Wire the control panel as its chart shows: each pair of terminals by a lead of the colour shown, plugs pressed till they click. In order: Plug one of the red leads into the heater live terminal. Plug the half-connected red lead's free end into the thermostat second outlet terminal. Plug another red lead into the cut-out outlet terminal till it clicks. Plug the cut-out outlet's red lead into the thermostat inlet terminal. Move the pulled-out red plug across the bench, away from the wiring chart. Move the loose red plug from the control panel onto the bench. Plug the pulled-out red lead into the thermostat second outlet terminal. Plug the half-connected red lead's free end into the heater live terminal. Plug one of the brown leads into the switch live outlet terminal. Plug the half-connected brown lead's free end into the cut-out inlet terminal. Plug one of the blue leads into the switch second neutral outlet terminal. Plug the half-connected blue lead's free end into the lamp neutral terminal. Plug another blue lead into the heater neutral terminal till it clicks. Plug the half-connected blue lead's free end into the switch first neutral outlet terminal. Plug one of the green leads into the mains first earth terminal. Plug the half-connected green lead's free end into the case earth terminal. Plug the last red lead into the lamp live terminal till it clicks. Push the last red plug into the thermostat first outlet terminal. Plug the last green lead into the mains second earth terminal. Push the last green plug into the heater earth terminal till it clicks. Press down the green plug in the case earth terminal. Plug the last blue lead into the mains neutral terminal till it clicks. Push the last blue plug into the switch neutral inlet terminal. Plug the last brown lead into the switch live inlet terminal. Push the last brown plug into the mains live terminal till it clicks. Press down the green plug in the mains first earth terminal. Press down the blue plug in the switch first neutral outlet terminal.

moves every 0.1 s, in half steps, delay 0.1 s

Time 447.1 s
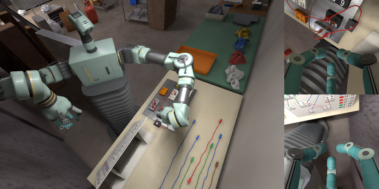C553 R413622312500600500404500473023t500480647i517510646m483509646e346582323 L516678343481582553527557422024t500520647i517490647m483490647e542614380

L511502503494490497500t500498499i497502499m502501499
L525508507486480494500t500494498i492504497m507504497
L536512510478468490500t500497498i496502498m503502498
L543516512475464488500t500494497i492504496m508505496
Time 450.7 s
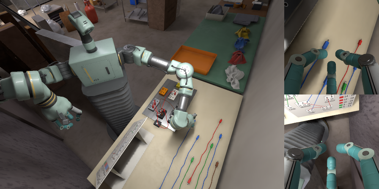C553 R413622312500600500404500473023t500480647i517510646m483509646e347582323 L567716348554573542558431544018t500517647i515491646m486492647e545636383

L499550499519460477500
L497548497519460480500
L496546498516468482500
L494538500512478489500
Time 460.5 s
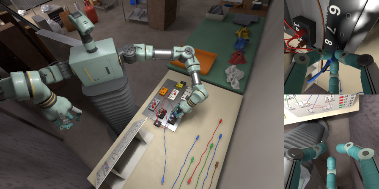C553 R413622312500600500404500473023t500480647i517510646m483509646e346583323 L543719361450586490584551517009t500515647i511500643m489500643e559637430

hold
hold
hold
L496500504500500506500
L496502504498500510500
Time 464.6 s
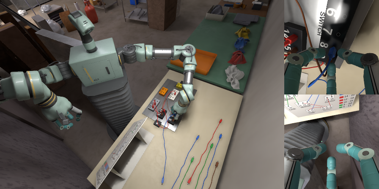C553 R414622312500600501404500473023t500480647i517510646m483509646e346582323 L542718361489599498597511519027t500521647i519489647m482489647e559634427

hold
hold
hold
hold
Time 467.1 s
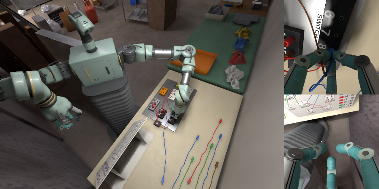C553 R413622312500600500404500473023t500480647i517510646m483509646e346582323 L542718361496600500598504520007t500511647i510494647m490494647e559634426

L497522503
L500528503
L501526504
Lm501501501
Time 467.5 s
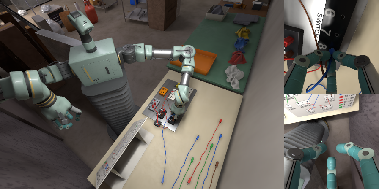C553 R413622312500600500404500473023t500480647i517510646m483509646e347582323 L541719361496600499598504519007t500511647i510494646m490494646e559634425

L503512506t500498499m500500501
L503504506t500495497i496502498m504502498
L501496507t500493497i492503496m506503497
L498486504t500494497i491504495m509504495
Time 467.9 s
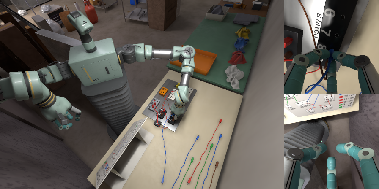C553 R413623311500600501404500473023t500480647i517510646m483509646e347583322 L542721361496600500598504520008t500509646i512494647m488494646e559635425

L496484504t500494497i490504495m510505495
Lt500493496i489505494m511505494
L496490501499500499500
L499496501t500495498i491504496m509504496
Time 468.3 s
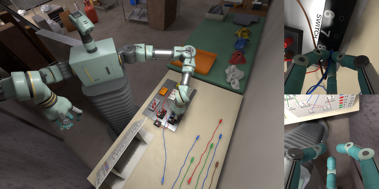C553 R414622312500600500404500473023t500480647i517510646m483509646e346582323 L542719361496600500598504520007t500509645i512494646m489494646e559634426

Li490504495m509505495
Lt500494497m510505495
Lt500494497m509504495
Lt500495498i491504496
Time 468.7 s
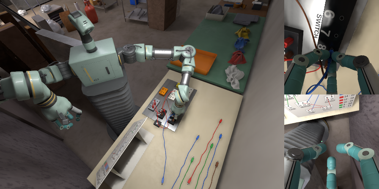C553 R414622312500600500404500473023t500480647i517510646m483509646e347582323 L542719361497600499598503520007t500508646i512494646m489494646e559634426

L497492503t500499499i494502497m505502497
L496488501t500507500i501498499m498498499
L497486500t500512501i505496500m494496500
L497488500t500512501i506495500m494495500
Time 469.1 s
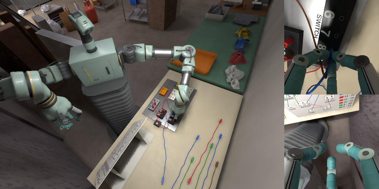C553 R413622312500600500404500473023t500480647i517510646m483509646e346582323 L542719361497600499598503520009t500510646i513494646m488494646e559634426

Lt500507501i506496501m494496501
Lt500502500i503498501m497498501
hold
hold
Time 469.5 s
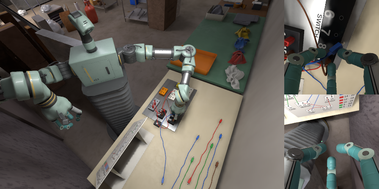C553 R414622312500600500404500473023t500480647i517510646m483509646e346582323 L542718361497600499598503520027t500521647i519489647m481489646e559634426

Li499500500m501500500
hold
hold
hold
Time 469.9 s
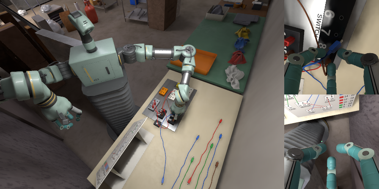C553 R413622312500600500404500473023t500480647i517510646m483509646e346582323 L542718361497600499598503520026t500521647i518489647m482489647e559634426

hold
hold
hold
L500500506503502486500t500498500i497502499m502502499
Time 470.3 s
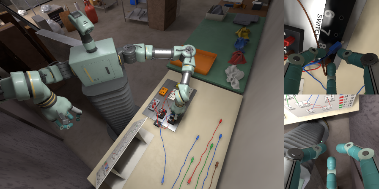C553 R414622312500600500404500473023t500480647i517510646m483509646e346582323 L542718361497600499598503520026t500521647i518489647m482489647e559634426

L502506509507502472500t500494497i491505496m508505496
L502510511509502459500t500497499i496503498m504503498
L505512512508500455500t500492497i490506495m510506496e495502450
L504510510508500455500t500501501i500500501m499499501e494502446
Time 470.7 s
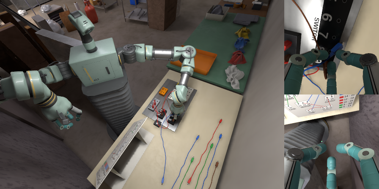C553 R414622312500600500404500473023t500480647i517510646m483509646e346582323 L543719362511599503598489518015t500517645i513493645m487493644e558634422

L505510512508500458500t500496499i494503498m505503498e493502444
L502506509504500469500t500504502i506496503m494496503
L501502504502500482500
Lt500504502
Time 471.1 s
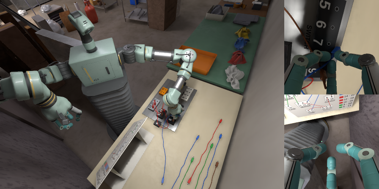C553 R413622311500600500404500473023t500480647i517510646m483509646e347582323 L545721364531595506593468518012t500516645i511493645m488493644e558634416

hold
hold
hold
hold
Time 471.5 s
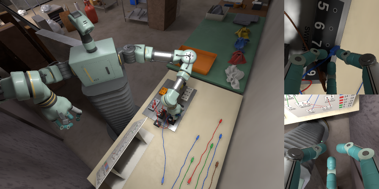C553 R414622312500600500404500473023t500480647i517510646m483509646e347582323 L545721364533594506593467518020t500518647i515491646m484491646e557635415

hold
L507506505500514500500
L517514506501528499500
L522518510501538499500
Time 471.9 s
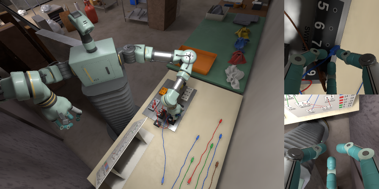C553 R413622312500600500404500473023t500480647i517510646m483509646e347582323 L545721364533594506593467517020t500518647i515491646m484491646e557635415

L522518510500536497500
L515510508499526499500
L507506505
hold
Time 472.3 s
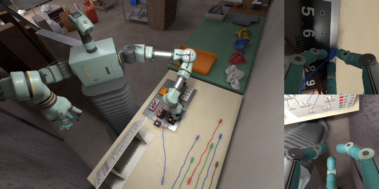C553 R414622312500600500404500473023t500480647i517510646m483509646e347582323 L549724365534594500594466498021t500518647i515491646m484491646e558635420

Lm500500501
Li501500501
hold
L501498501
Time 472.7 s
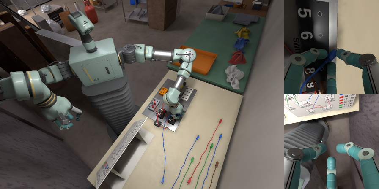C553 R413622312500600500404500473023t500480647i517510646m483509646e347582323 L549724365534594499594466497021t500519647i516491646m483491647e558635420

L507500502
L510502502
L510502502
Li502499501m500500499
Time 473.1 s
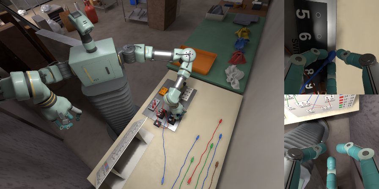C553 R413622312500600500404500473023t500480647i517510646m483509646e347582323 L550725365534594499594466497020t500519647i515492646m484491647e558635420

L501500501
hold
Li504498502
Lt500497500i501500501m508504501
Li494503501m515509492
Li485509492m516509491
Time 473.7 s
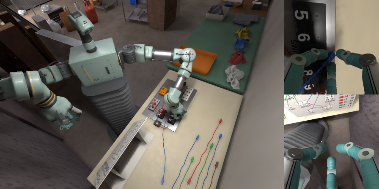C553 R413622312500600500404500473023t500480647i517510646m483509646e347582323 L551725365534594499594466497017t500517647i514492646m487492647e558635421

Lm516509490
Lm517505490
Li487504492m519502489
Lt500498499i486503492
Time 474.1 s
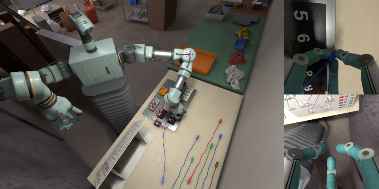C553 R414622312500600501404500473023t500480647i517510646m483509646e347582323 L551725365534594499594466497010t500517647i513497645m491500643e558635421

Lt500496499m517501490
Lt500496498
Lt500496498
hold
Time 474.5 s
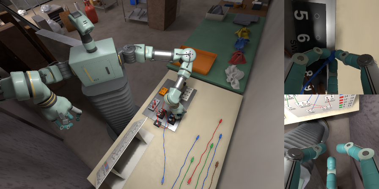C553 R413622312500600500404500473023t500480647i517510646m483509646e346582323 L551725365534594499594466497009t500515646i514497645m492498643e558635421

hold
Lt500501501i482505490m516506489
Lt500502501
Lt500502501
